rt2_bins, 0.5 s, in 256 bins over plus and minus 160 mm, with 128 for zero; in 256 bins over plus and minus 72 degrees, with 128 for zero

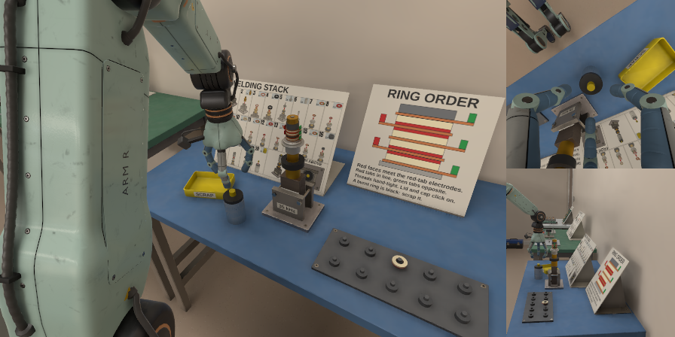R 383 176 156, 0 0 -100, 86 50 0, 66, tips 0 -41 146, 35 21 146, -36 20 146. Base. Camera -42 -220 559, 66 50 -57, 55 -83 -8

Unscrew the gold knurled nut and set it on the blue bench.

0 133 122 216 128 127 28 136 128 128 128 128 128 128 128 128 128 128 128 128
